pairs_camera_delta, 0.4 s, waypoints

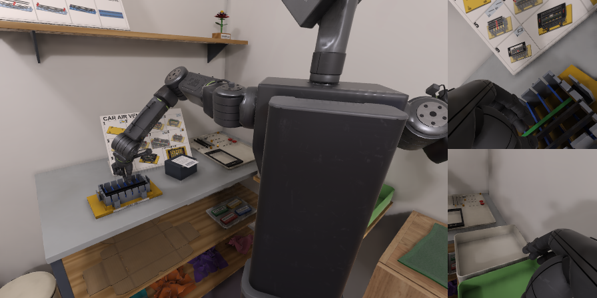R 546 -60 741, -55 75 36, 10 -37 92, 81, tips 13 -10 103, 18 89 104, 3 90 105, -11 90 102, -24 88 86. L -383 121 906, 0 93 37, 64 28 -71, 11, tips 13 -28 104, 20 -51 106, 6 -51 106, -8 -34 55, -18 -33 50. Base. Camera 578, 4 -92 -40

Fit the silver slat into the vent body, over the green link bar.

R: position x=-1 y=+0 z=+0 thumb thumb_x=+0 thumb_y=+0 thumb_z=+0 index index_x=+0 index_y=+0 index_z=+0 ring ring_x=+0 ring_y=+0 ring_z=+0 | L: position x=+12 y=-19 z=+5 rotation rx=-0.8 ry=+0.3 rz=+0.2 grip=+1 thumb thumb_x=+0 thumb_y=-1 thumb_z=+0 index index_x=+0 index_y=+0 index_z=+0 middle middle_x=+0 middle_y=+0 middle_z=+0 ring ring_x=+0 ring_y=+0 ring_z=+0 little little_x=+0 little_y=+0 little_z=+0 | base forward=+0 left=+0 turn_left=+0.0
